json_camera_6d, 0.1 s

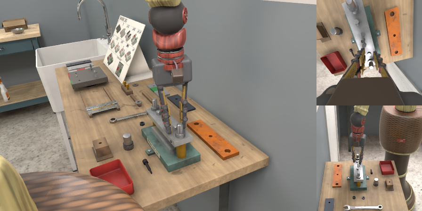R 46 46 711, 9 88 46, 98 -15 11, 27. Camera 483, -8 -89 -46
{"arm": {"position": [0.046, 0.046, 0.711], "rotation": [-0.165, -0.442, 0.882, 0.983, -0.152, 0.107], "gripper": 0.027}}

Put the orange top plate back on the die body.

{"arm": {"position": [0.046, 0.043, 0.709], "rotation": [-0.164, -0.442, 0.882, 0.983, -0.152, 0.107], "gripper": 0.027}}
